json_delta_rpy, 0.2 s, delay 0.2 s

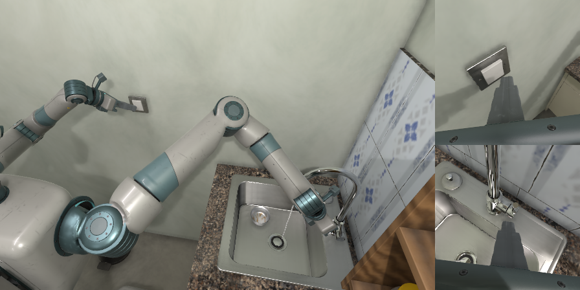R 362 -859 140, 25 -51 -82, -90 -44 1, 0. L 686 -2 351, 66 -39 -64, -51 -86 0, 0. Camera -175 -542 949, 74 13 -66, 17 -99 0

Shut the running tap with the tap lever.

{"right": {"position": {"x": -0.4, "y": -0.5, "z": 0.7}, "rotation": {"roll": 0.2, "pitch": 0.1, "yaw": 0.0}}, "left": {"position": {"x": -0.3, "y": 0.3, "z": 0.2}}}
